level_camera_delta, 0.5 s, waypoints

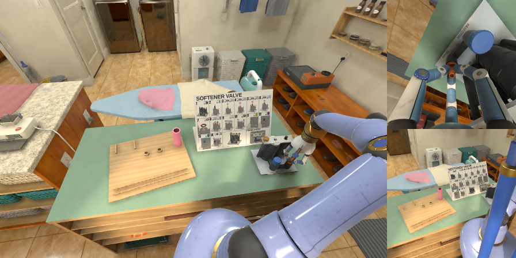R 467 669 448, -2 100 -1, -24 1 97, 6, tips 0 -11 146, 11 6 146, -9 5 145. Base. Camera 749, 0 72 69, 100 0 0

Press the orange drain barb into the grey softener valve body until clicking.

R500495499500500500494t500500500i500500500m500500500 B500500500
